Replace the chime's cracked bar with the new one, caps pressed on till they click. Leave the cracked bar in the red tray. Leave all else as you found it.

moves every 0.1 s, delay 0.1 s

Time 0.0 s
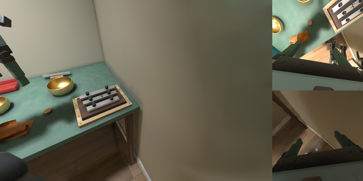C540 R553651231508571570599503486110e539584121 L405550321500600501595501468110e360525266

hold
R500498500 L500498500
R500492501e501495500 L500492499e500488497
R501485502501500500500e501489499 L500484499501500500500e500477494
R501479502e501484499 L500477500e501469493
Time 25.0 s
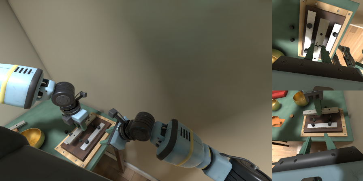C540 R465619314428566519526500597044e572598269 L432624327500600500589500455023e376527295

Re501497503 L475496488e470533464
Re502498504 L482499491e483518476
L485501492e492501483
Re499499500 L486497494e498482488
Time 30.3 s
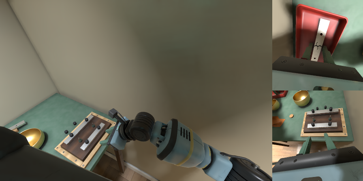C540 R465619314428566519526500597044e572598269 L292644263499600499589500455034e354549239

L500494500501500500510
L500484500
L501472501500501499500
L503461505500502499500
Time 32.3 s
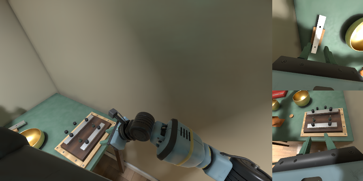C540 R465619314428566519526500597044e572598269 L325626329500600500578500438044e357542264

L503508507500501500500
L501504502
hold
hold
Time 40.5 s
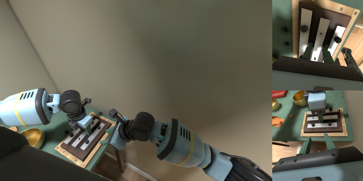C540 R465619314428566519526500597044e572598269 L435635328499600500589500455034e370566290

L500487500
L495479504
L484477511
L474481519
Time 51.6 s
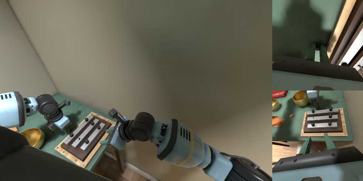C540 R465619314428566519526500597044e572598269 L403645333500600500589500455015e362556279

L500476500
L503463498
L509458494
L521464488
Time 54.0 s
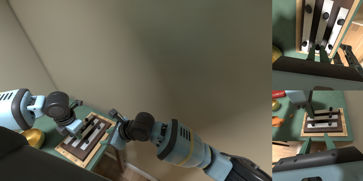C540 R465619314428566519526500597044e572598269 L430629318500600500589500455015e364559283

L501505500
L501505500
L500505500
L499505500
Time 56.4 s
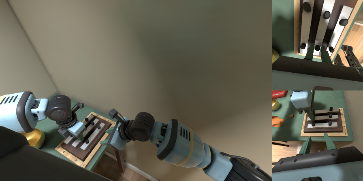C540 R465619314428566519526500597044e572598269 L430633319500600500589500455034e365560283

L500496500
L500487499
L499475498500500500526
L498464496
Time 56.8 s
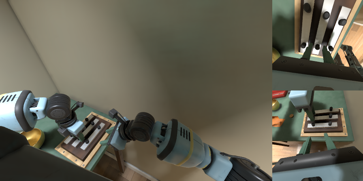C540 R465619314428566519526500597044e572598269 L430630318500600500589500455034e365559283

L497459495
L496463494
L497470494
L498479495
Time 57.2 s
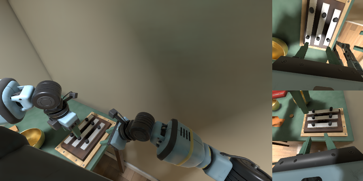C540 R465619314428566519526500597044e572598269 L429614316500600500589500455060e362552280

L499488497
L499495499
hold
hold
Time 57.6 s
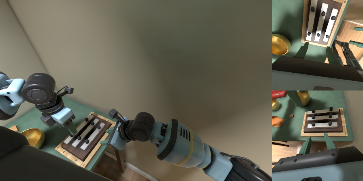C540 R465619314428566519526500597044e572598269 L429608315500600500589500455060e361550278

hold
hold
hold
hold
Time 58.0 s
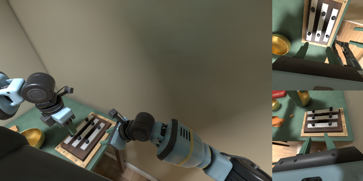C540 R465619314428566519526500597044e572598269 L429608315500600500590500455060e361550278

hold
hold
hold
hold
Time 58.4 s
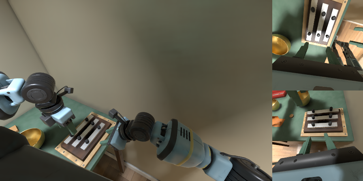C540 R465619314428566519526500597044e572598269 L429608315500600500590500455060e361550278

done
